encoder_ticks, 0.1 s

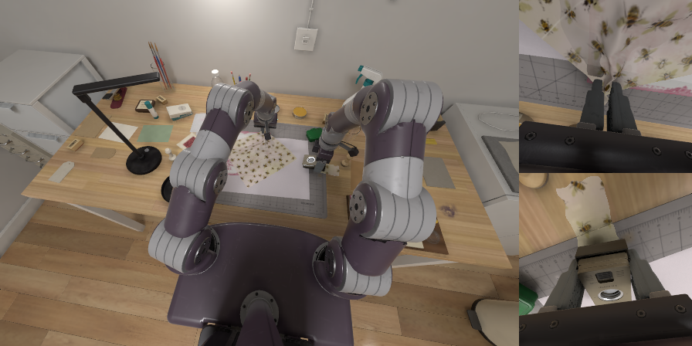R joints -2 27 21 99 -2 34 -76, 452 -182 40, -1 -2 -100, -98 19 0, 56. L joints -15 53 7 73 -11 30 25, 618 57 23, 31 1 -95, -2 100 0, 11. Torso joints 575. Base. Camera 9 8 684, 49 6 -87, 13 -99 0
2031,2352,2289,3170,2029,2431,1182,56,1872,2647,2131,2873,1925,2393,2335,11,575,0,0,2048

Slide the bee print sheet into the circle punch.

2031,2351,2289,3171,2030,2431,1181,46,1871,2643,2134,2878,1917,2385,2343,8,575,0,0,2048
